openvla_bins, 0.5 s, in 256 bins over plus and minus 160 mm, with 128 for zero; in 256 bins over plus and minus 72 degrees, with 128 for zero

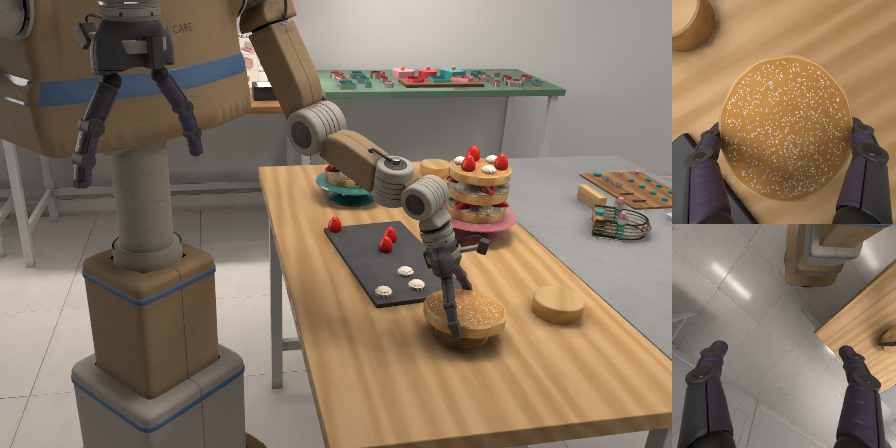R -211 -72 707, -3 92 40, 61 -30 73, 126, tips 0 -74 146, 0 74 147. L 239 166 1206, 34 91 25, -34 37 -87, 126, tips 0 78 144, 0 -75 146. Base. Camera 1522, 3 -92 -40

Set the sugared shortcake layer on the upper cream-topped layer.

128 128 128 128 128 128 255 128 128 128 128 128 128 128 126 127 128 128 128 235 128 126 129 128 130 128 128 128 128
